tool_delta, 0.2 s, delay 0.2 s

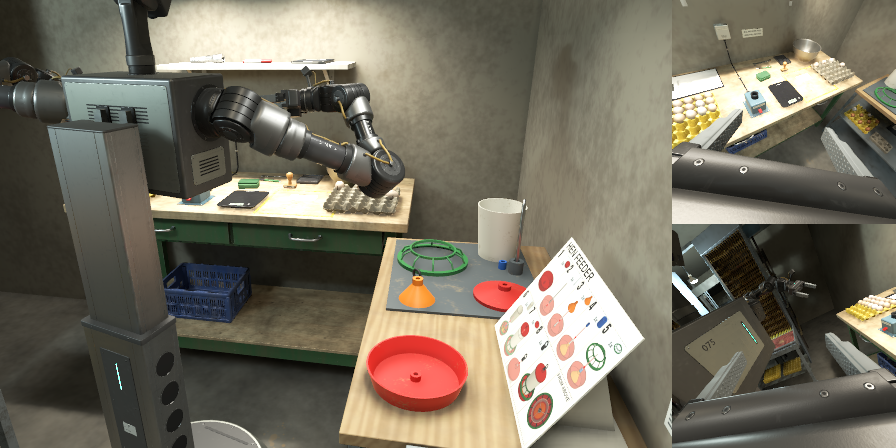R -216 171 1427, -99 7 15, 16 25 95, 110. L -789 229 1688, 62 52 58, 64 8 -76, 110. Base. Camera 713, 0 36 93, 100 1 0

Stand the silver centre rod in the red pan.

R500500499 L501501501 B536496379
